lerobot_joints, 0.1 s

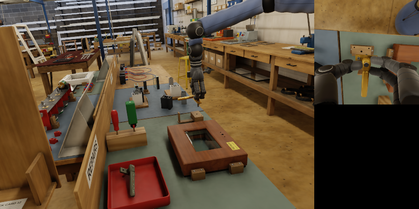R joints 108 68 -121 101 -75 3 11, 684 -576 83, 0 0 -100, -36 93 0, 16, tips 0 -20 158, 15 18 159, -15 17 160. Torso joints 804. Base. Camera 615 600 494, 23 -91 -35, -97 -21 -9
{"j1.pos": 108.1, "j2.pos": 67.8, "j3.pos": -121.4, "j4.pos": 101.1, "j5.pos": -74.7, "j6.pos": 3.5, "j7.pos": 11.0, "grip.pos": 10, "thumb_x.pos": 0.0, "thumb_y.pos": -20.4, "thumb_z.pos": 157.8, "index_x.pos": 15.2, "index_y.pos": 17.7, "index_z.pos": 159.4, "middle_x.pos": -15.2, "middle_y.pos": 17.5, "middle_z.pos": 159.8, "t1.pos": 803.7, "forward.pos": 0.0, "left.pos": 0.0, "turn_left.pos": 0.0}

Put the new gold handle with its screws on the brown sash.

{"j1.pos": 108.7, "j2.pos": 66.9, "j3.pos": -121.5, "j4.pos": 107.2, "j5.pos": -74.8, "j6.pos": 2.6, "j7.pos": 17.6, "grip.pos": 1, "thumb_x.pos": 0.0, "thumb_y.pos": -2.9, "thumb_z.pos": 148.4, "index_x.pos": 15.2, "index_y.pos": 2.3, "index_z.pos": 151.7, "middle_x.pos": -15.2, "middle_y.pos": 1.5, "middle_z.pos": 152.2, "t1.pos": 803.8, "forward.pos": 0.0, "left.pos": 0.0, "turn_left.pos": 0.0}
